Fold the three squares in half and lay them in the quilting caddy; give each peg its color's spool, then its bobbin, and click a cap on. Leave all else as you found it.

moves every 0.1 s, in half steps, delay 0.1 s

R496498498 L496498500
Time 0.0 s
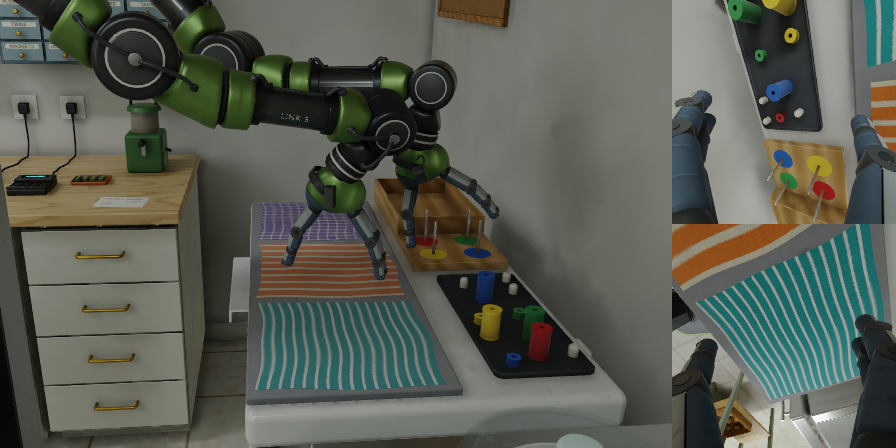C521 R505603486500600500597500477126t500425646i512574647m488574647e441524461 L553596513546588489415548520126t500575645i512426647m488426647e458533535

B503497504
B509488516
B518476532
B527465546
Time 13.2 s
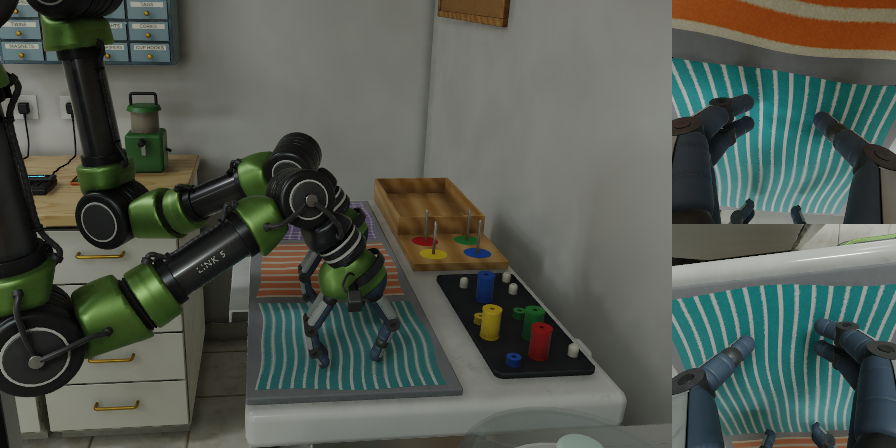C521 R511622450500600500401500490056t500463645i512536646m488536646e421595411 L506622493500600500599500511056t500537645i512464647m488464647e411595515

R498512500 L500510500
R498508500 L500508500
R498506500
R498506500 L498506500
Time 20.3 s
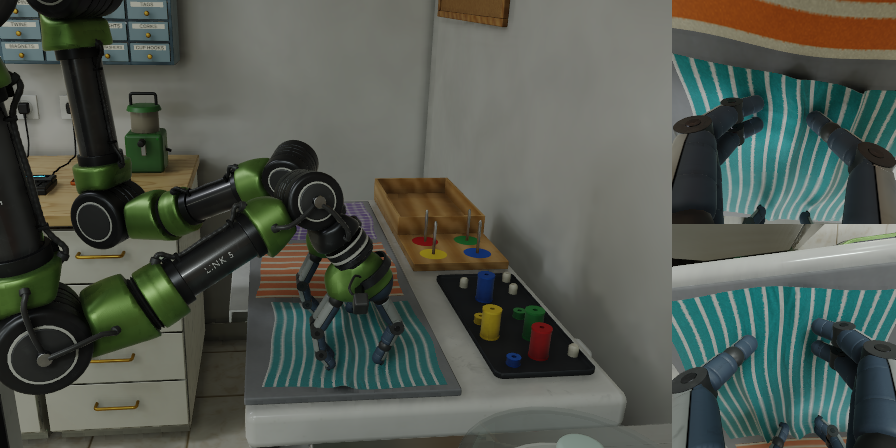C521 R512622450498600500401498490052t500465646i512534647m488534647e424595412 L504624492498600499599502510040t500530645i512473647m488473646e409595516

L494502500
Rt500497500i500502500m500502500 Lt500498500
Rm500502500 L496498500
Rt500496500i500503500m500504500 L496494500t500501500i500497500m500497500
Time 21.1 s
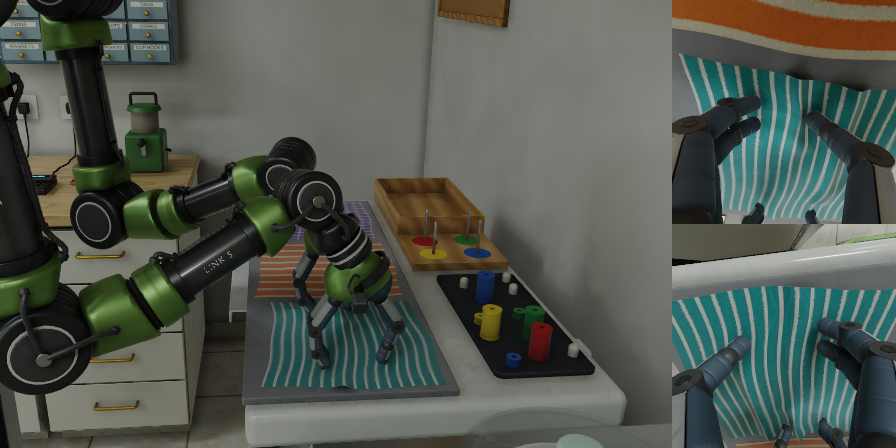C521 R512622450498600500401498490064t500459646i512540647m488540647e423595412 L503623492498600500599502510044t500530645i512470647m488470646e409595516

R496500500t500497500 L504494500t500506500i500495500m500494500
R496500500t500496500i500504500m500504500 L504494500m500496500
L504496502t500507500i500493500m500494500
Rt500496500i500504500m500504500 L504498502t500504500i500496500m500497500
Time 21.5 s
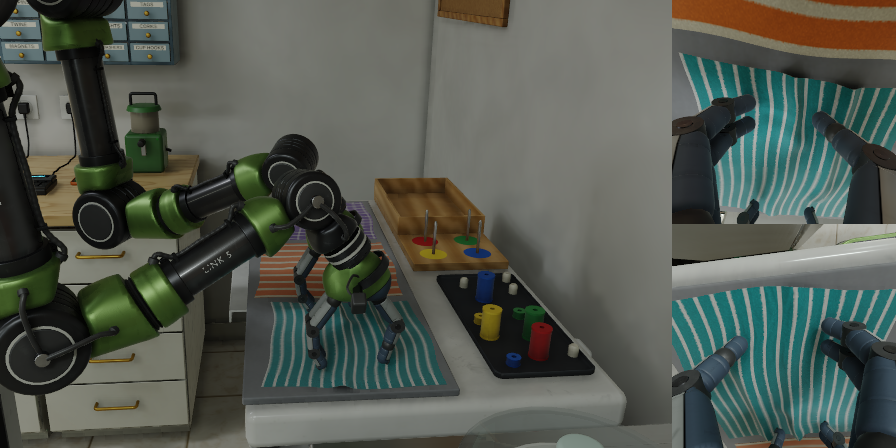C521 R512622450498600500401498490071t500455646i512543647m488544647e423595412 L504622493498600500599502510054t500536645i512465647m488465646e410595516

L504498500t500506500i500493500m500494500
Rt500496500i500504500m500504500 L506498500t500503500i500496500m500496500
R496498500 Lt500507500i500493500m500493500
Rt500496500i500504500m500504500 L504500500t500504500i500497500m500496500
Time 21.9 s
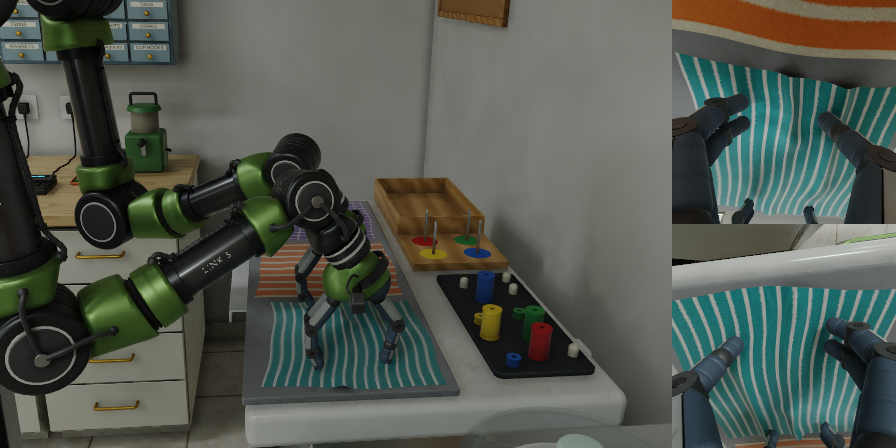C521 R512622450498600500401498490080t500451646i512548647m488548647e423595412 L506622493498600500599502510067t500543645i512458647m488459646e412595515

L502500500t500507500i500493500m500493500
R496500500t500498500 L502500500
hold
hold
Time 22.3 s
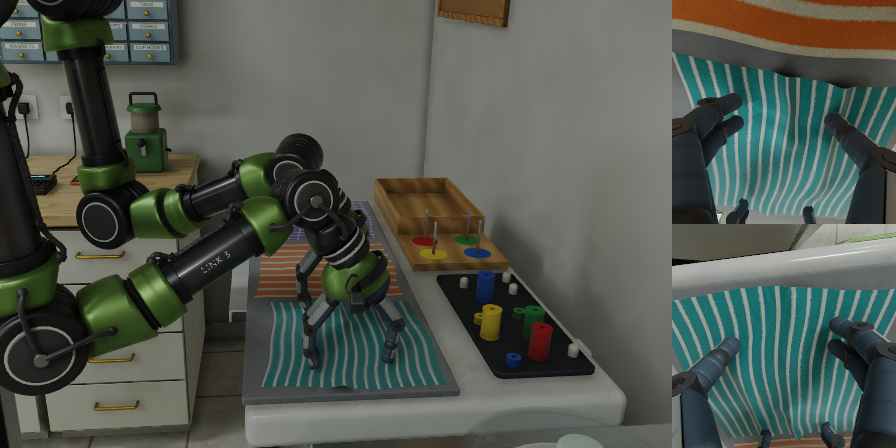C521 R511622450498600500401498490085t500448646i512550647m488550647e423595412 L506622493498600500599502510079t500549646i512452647m488453646e412595515

hold
Rt500498500i500502500m500502500 Lt500503500i500497500m500496500
hold
Lt500503500m500497500
hold
Rt500498500i500502500m500502500 Lt500503500i500497500m500497500
Lt500504500
R496498500
Lt500503500
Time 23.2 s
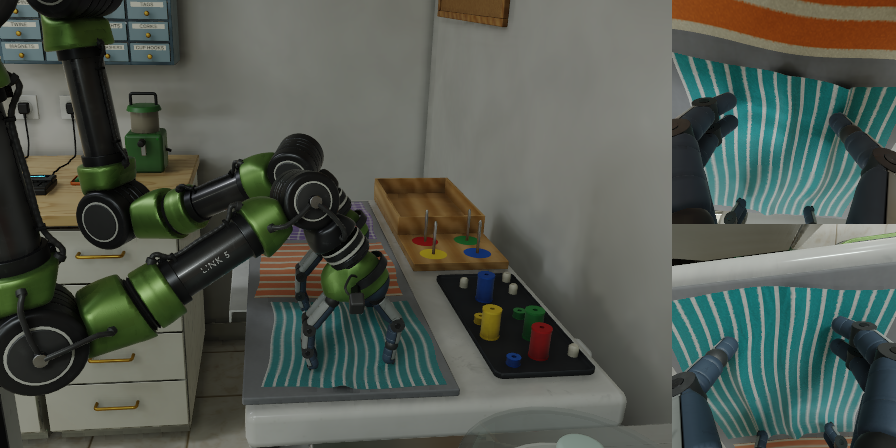C521 R511622450498600500401498490090t500446646i512553647m488553647e423595412 L506622493498600500599502510089t500553646i512447647m488447647e412595515

hold
Lt500502500
hold
hold
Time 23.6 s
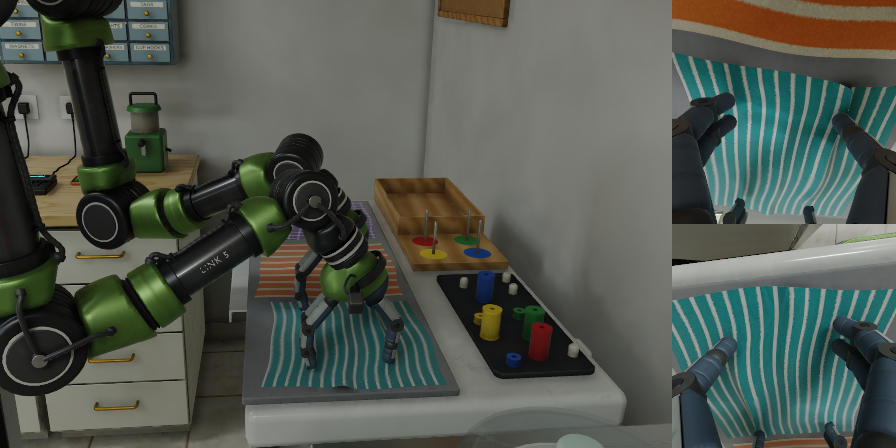C521 R511622450498600500401498490091t500445646i512553647m488553647e422595412 L506622493498600500599502510093t500556646i512447647m488446647e412595515

hold
Lt500499500
hold
hold
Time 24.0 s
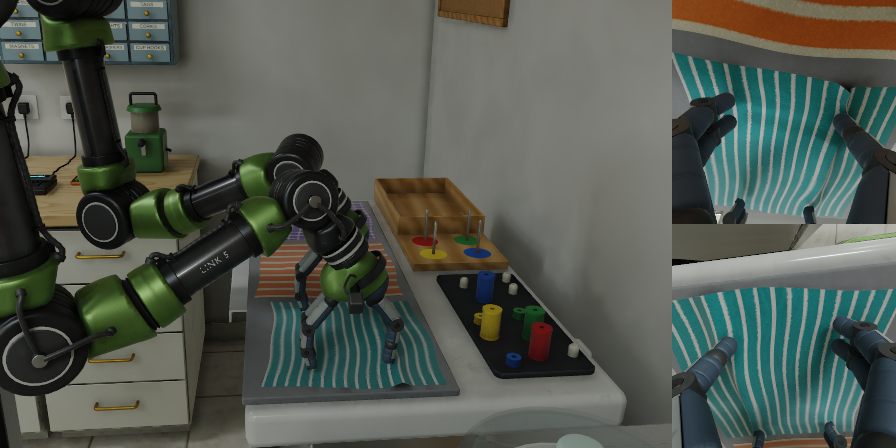C521 R511622450498600500401498490091t500445646i512553647m488553647e422595412 L506622493498600500599502510093t500557646i512447647m488446647e412595515

Lt500499500
Lm500501500
R500496500t500502500i500499500m500499500 L500496500t500497500i500502500m500503500
R502490500500498500500t500507500i500495500m500495500 L504490500498500502500t500487500i500509500m500510500
R504488500t500504500i500498500m500497500 L510488503t500495500i500504500m500504500
R508490500t500514500i500489500m500489500 L516490503t500494500i500504500m500505500
R510494501t500502500i500498500m500498500 L520494503t500486499i500511499m500512499
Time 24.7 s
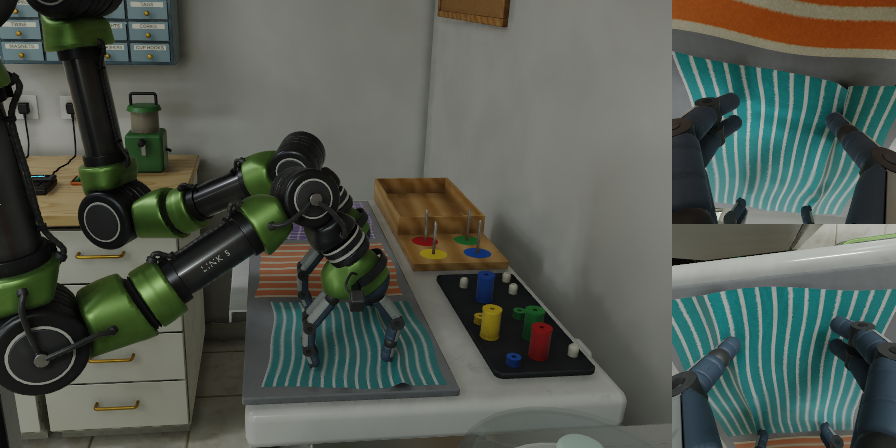C521 R511621450498600500401498490084t500450646i512550647m488550647e423595412 L507621493497600499599503510079t500548646i512452647m488453647e413595515

R510500501t500499500i500500499 L520498503t500496500i500503500m500503500
R508504500i500503500 L516504501t500486498i500511499m500511499
R504510500 L510510501t500504500i500499500m500498500
R502512500 L504512500
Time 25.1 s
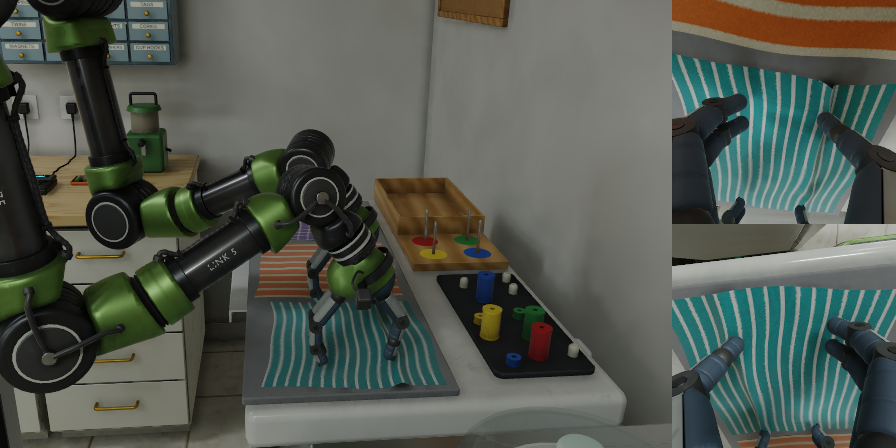C521 R513621450498600500401498489079t500452646i512548647m488548647e425595413 L510621493497600499599503510064t500540645i512458647m488459646e417594514

R498514500 L500514500
R498514500 L498514500
R498514500 L498514500
R498510500 L498510500
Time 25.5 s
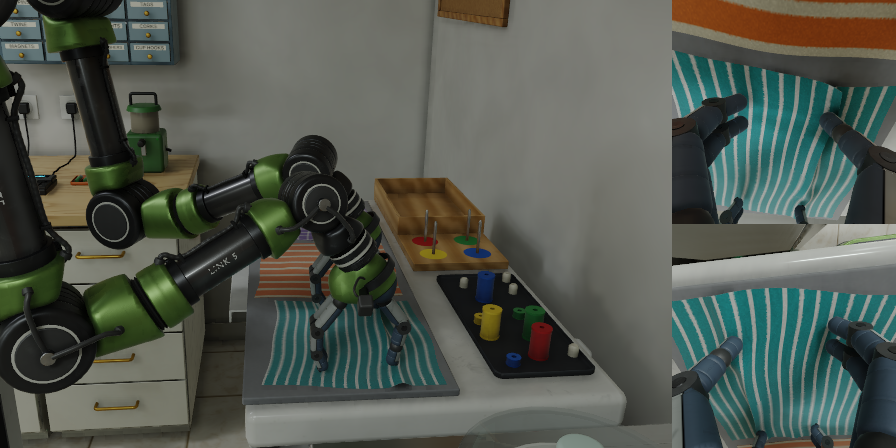C521 R514623450498600500401498489081t500451646i512549647m488548647e424595412 L511623493497600499599503510069t500544645i512457647m488458646e416594514

R498508500 L498508500
hold
hold
hold
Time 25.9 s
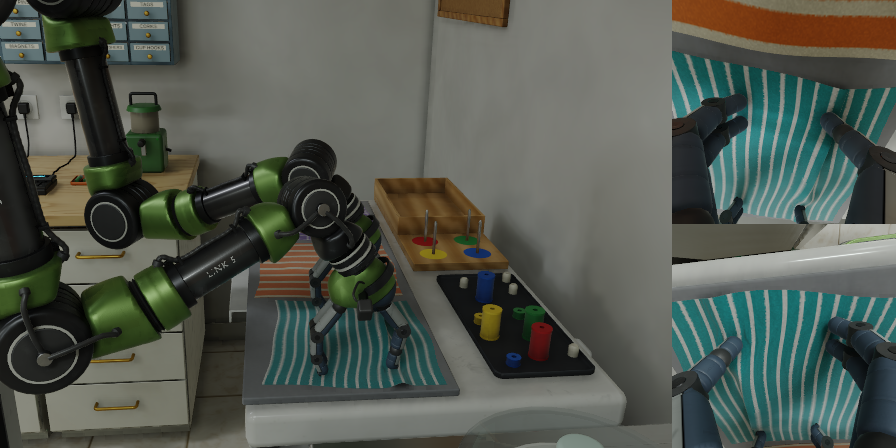C521 R514624450498600500401498489081t500451646i512549647m488548647e424595412 L511624493498600499599502510069t500544645i512457646m488458646e416595514

Lt500499500i500501500m500501500
Rt500507500i500495500m500495500 L498504500t500493500i500505500m500505500
Rt500503500i500497500m500497500 Lt500496500i500503500m500503500
Rt500505500i500496500m500496500 Lt500490500i500507500m500507500
Rm500497500 Lt500497500i500503500m500503500
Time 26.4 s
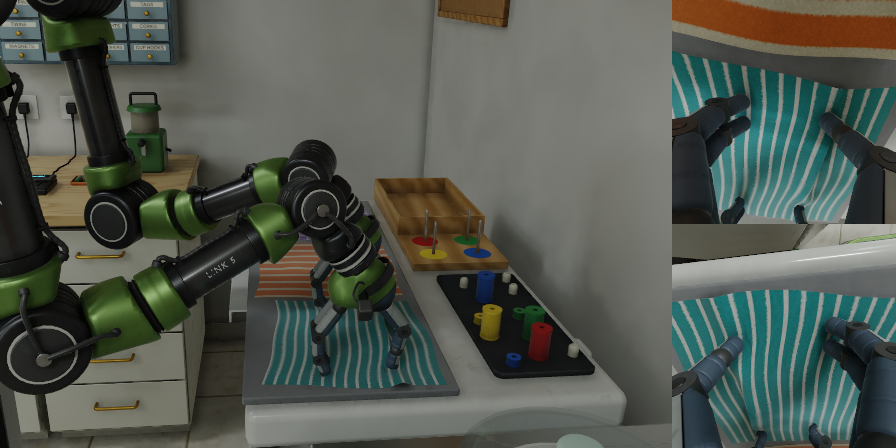C521 R514624451499600500401499489077t500452645i512546647m488545647e424595412 L512624493498600499599502510065t500543645i512460647m488461646e416595514

Rt500513499i500491499m500491499 Lt500492500i500505500m500505500
R496504500498500504500t500504500i500497500m500497500 Lt500481497i500513498m500513498
Rt500500501i500495500m500496500 L494504500500500504500t500495500i500503500m500503500
Rt500513499i500491499m500491499 Lt500484497i500512498m500512498
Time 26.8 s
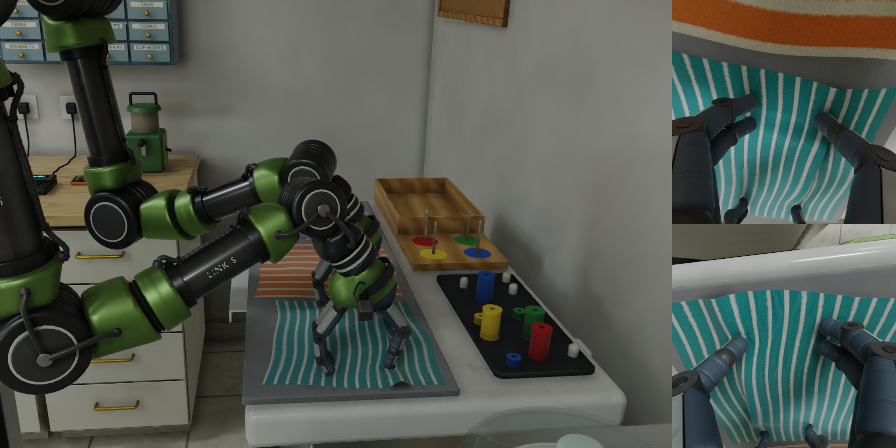C521 R514624451498600500401498489067t500456645i512541647m488540646e424595412 L511624493498600499599502510047t500533644i512469646m488469645e416595514

Rt500526495i500481497m500480497 Lt500502501i500497501m500496501
Rt500501500i500499500m500501500 Lt500502502
Rt500497501i500505501 Lt500506502i500494501
Rt500489502i500510501 Lt500506502m500497501
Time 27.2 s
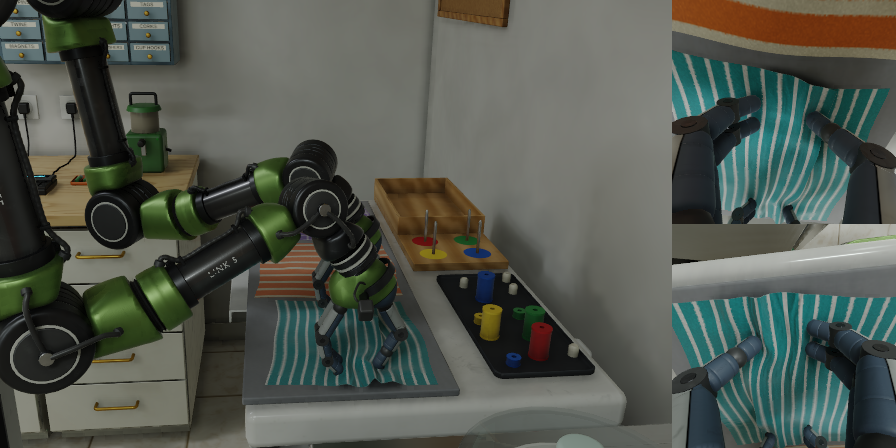C521 R514624451498600499401498489045t500469644i512531646m488530646e424595412 L511624493497600499599503510044t500530645i512469646m488469646e416595514

Rt500489502 Lt500506501
Rt500490501i500502500 Lt500506501
Rt500489501
Rt500489501 Lt500506501
